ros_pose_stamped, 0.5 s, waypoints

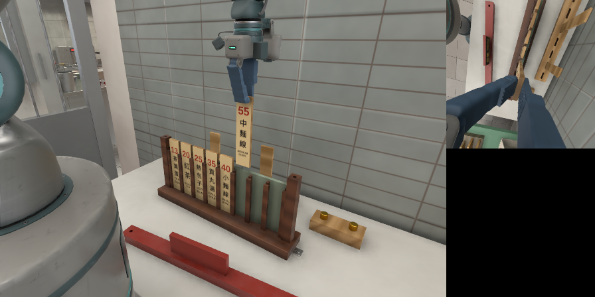R 521 48 386, 1 0 -100, 96 29 1, 8. Base. Camera 102 -425 534, 54 74 -40, 80 -60 0
pose: {position: {x: 0.5215, y: 0.0481, z: 0.3859}, orientation: {x: 0.595, y: 0.804, z: 0.004, w: 0.003}}
gripper: {position: 0.0078}
base: {forward: 0.0000, left: 0.0000, turn_left: 0.000}

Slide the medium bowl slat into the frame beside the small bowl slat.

pose: {position: {x: 0.5211, y: 0.0503, z: 0.2645}, orientation: {x: 0.595, y: 0.804, z: 0.004, w: 0.002}}
gripper: {position: 0.0000}
base: {forward: 0.0000, left: 0.0001, turn_left: 0.000}
